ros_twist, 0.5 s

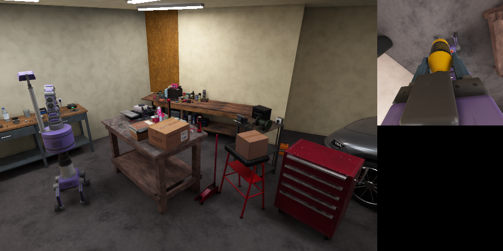R 439 52 229, 0 1 -100, 0 -100 -1, 58. Base. Camera -2994 -645 1391, 86 -32 -40, -36 -93 0

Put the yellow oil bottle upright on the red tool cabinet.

twist: {linear: {x: 0.000, y: -0.001, z: 0.000}, angular: {x: 0.00, y: 0.00, z: 0.00}}
gripper: {position: 0.051}
cmd_vel: {linear: {x: -0.310, y: -0.118}, angular: {z: -0.114}}
